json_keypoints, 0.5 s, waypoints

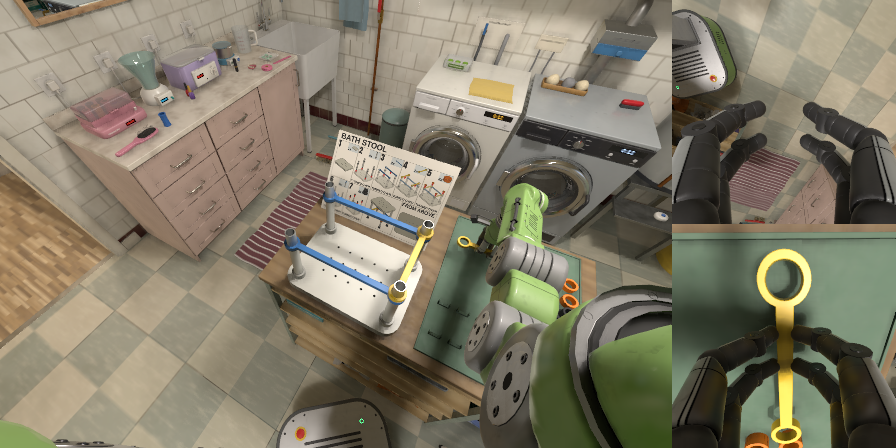R 515 -581 48, 6 -4 -100, 79 -61 8, 9, tips 18 -11 146, 18 14 146, -18 14 146, -18 -12 146. L 164 583 163, 0 0 -100, 26 97 0, 34, tips 18 25 146, 18 -25 146, -18 -25 147, -18 25 147. Base. Head -9 52. Camera 108 -14 821, 60 -10 -79, -17 -99 0
{"right": {"points": [507.8, -576.6, 167.2, 503.8, -572.5, 46.5, 527.1, -590.4, 48.7], "thumb": [18.3, -11.4, 145.8], "index": [18.4, 14.1, 145.8], "middle": [-18.4, 13.8, 145.6], "ring": [-18.4, -11.8, 145.5]}, "left": {"points": [164.2, 582.8, 282.6, 170.6, 609.5, 162.7, 156.7, 557.1, 162.5], "thumb": [18.2, 25.1, 146.5], "index": [18.4, -25.2, 146.4], "middle": [-18.4, -25.0, 146.5], "ring": [-18.4, 25.0, 146.5]}, "base": [0.0, 0.0, 0.000], "head": [-0.166, 0.908]}

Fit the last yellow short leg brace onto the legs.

{"right": {"points": [547.2, -468.5, 298.6, 545.6, -463.1, 178.3, 564.7, -469.0, 179.5], "thumb": [18.3, 11.9, 133.8], "index": [18.4, -19.8, 125.9], "middle": [-18.4, -19.1, 126.7], "ring": [-18.4, 20.1, 126.6]}, "left": {"points": [163.5, 583.8, 282.1, 170.0, 610.5, 162.2, 156.0, 557.7, 162.1], "thumb": [18.2, 25.3, 146.5], "index": [18.4, -25.5, 146.5], "middle": [-18.4, -24.7, 146.6], "ring": [-18.4, 24.6, 146.6]}, "base": [0.1, 0.1, 0.000]}
